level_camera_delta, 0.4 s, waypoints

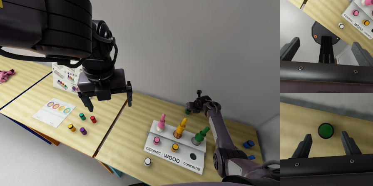R 377 760 509, 3 93 38, 100 0 -9, 61. L -94 315 229, 0 100 0, 99 0 16, 110. Base. Camera 1652, 0 75 66, 100 0 0

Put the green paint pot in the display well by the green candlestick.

R501539516500500499487 L500500500 B500500500
